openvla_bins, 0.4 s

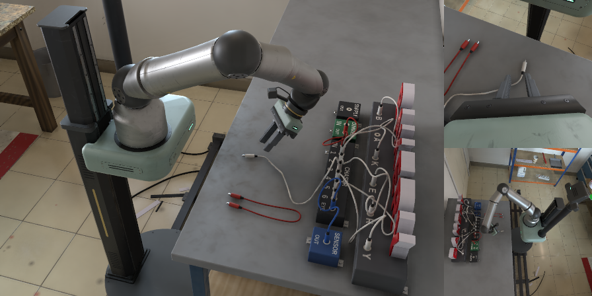R 128 -14 1371, -54 71 44, -21 -63 75, 30. Base. Camera 1764, -4 -76 -65

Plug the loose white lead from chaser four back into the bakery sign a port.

124 127 133 128 146 174 69 128 128 128
